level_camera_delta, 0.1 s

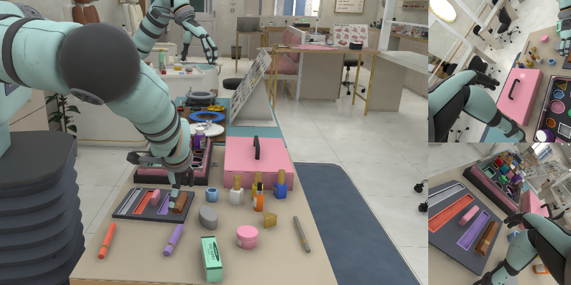R -72 419 760, 0 100 -2, 22 2 97, 81, tips 12 -22 96, 18 102 97, 4 101 98. L -46 158 1100, 0 100 0, -84 0 54, 81, tips 13 10 103, 18 -89 104, 3 -90 105. Base. Camera 466, 1 35 94, 100 -2 0

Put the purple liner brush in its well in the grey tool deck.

R499497455501501500500t500499500i500500500m500501500 L500500499500500500500 B500500500
